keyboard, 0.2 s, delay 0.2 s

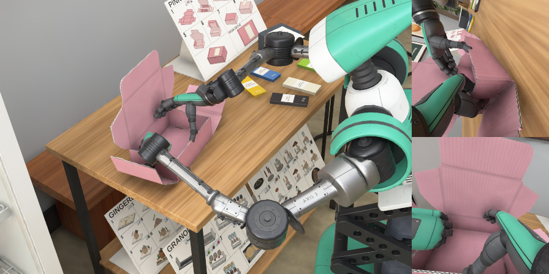R -149 960 1271, -42 87 -26, -75 -17 64, 96, tips 19 -22 117, 22 116 118, 4 116 120, -12 116 116, -28 113 96. L -217 1013 1176, -48 84 25, -41 4 -91, 0, tips 11 -40 123, 19 -53 125, 4 -52 125, -12 -51 121, -28 -50 109. Base. Camera 1040, -4 62 79, 100 6 0

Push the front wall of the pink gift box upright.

R> thumb -2 1 0 index -1 0 1 L> thumb 0 2 1 index 0 -2 1
